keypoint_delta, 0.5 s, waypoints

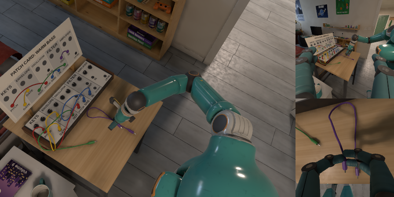R 13 1007 439, -29 95 4, 55 14 82, 0, tips 0 -10 129, 12 4 130, -12 10 130. L -49 722 -17, 5 7 100, 100 2 -5, 126, tips 0 75 145, 12 -74 147, -12 -74 147. Base. Camera 1071, 13 86 49, 99 -15 0

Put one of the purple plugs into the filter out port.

R502516599374395491360400496t500517487i500487492m500485491 L500500500 B500500500
